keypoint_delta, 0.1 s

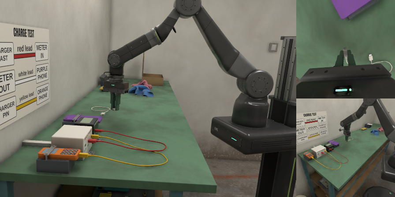R -134 297 1163, -1 100 0, -90 -1 44, 12. Base. Camera 368, 1 21 98, 100 -6 0

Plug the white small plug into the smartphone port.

R528500469488499499516500498 B500500500
